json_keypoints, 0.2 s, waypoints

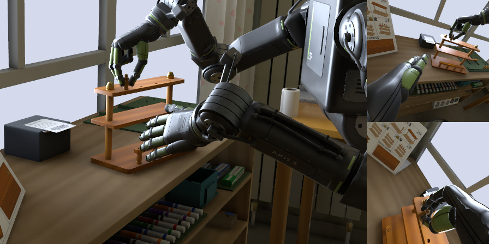R 505 -96 203, 6 6 -100, 97 23 7, 2, tips 16 37 124, 24 57 126, 7 51 125, -10 43 56, -22 42 51. L 336 203 158, -34 -75 -57, -93 37 7, 30, tips 56 -104 74, 27 -144 96, 4 -153 102, -18 -145 97, -40 -123 85. Base. Camera 372 1247 469, 0 -97 -26, -100 -1 6
{"right": {"points": [497.3, -103.1, 323.0, 493.8, -98.5, 202.6, 515.7, -93.3, 204.3], "thumb": [15.7, 36.8, 123.7], "index": [24.2, 57.4, 125.9], "middle": [6.6, 51.1, 124.7], "ring": [-9.8, 42.9, 55.8], "little": [-22.1, 41.9, 50.8]}, "left": {"points": [376.9, 292.7, 226.8, 313.2, 212.4, 159.6, 359.3, 194.2, 156.1], "thumb": [55.5, -103.9, 74.4], "index": [27.2, -143.8, 96.4], "middle": [4.1, -153.4, 102.1], "ring": [-17.6, -144.9, 97.1], "little": [-40.0, -123.2, 84.8]}, "base": [0.0, 0.0, 0.000]}

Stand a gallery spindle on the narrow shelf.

{"right": {"points": [497.2, -103.3, 322.5, 492.7, -98.8, 202.0, 516.5, -93.2, 203.8], "thumb": [15.6, 34.7, 123.7], "index": [23.7, 59.5, 125.9], "middle": [6.6, 53.6, 124.7], "ring": [-9.9, 42.2, 56.4], "little": [-21.8, 41.9, 50.8]}, "left": {"points": [376.8, 292.6, 226.9, 313.2, 212.4, 159.5, 359.3, 194.1, 156.1], "thumb": [55.7, -103.8, 75.0], "index": [26.7, -144.4, 95.8], "middle": [4.0, -153.1, 102.4], "ring": [-17.7, -145.4, 96.8], "little": [-40.0, -123.6, 84.0]}}
